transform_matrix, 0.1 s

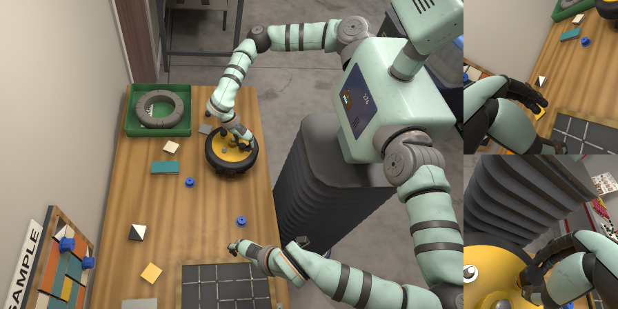R 363 -49 1008, 0 -1 -100, -85 52 -1, 22, tips 12 23 104, 20 57 105, 6 56 104. L 399 376 1103, 0 0 -100, -83 56 1, 47, tips 13 -9 105, 20 -69 106, 6 -69 105. Base. Camera 522 587 1898, -11 -55 -83, -99 6 9
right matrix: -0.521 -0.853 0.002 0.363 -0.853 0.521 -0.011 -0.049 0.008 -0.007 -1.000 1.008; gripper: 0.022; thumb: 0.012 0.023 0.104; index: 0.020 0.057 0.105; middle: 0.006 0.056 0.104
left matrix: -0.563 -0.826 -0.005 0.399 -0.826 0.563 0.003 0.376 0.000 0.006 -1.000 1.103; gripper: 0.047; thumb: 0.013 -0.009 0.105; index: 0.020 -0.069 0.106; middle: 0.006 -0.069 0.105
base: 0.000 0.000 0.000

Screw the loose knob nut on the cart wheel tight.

right matrix: -0.852 -0.524 -0.004 0.363 -0.524 0.852 -0.003 -0.050 0.005 -0.001 -1.000 1.007; gripper: 0.007; thumb: 0.015 0.034 0.101; index: 0.019 0.051 0.103; middle: 0.005 0.052 0.103
left matrix: -0.563 -0.826 -0.004 0.399 -0.826 0.563 0.005 0.376 -0.001 0.006 -1.000 1.103; thumb: 0.013 -0.010 0.105; index: 0.020 -0.068 0.106; middle: 0.005 -0.068 0.105
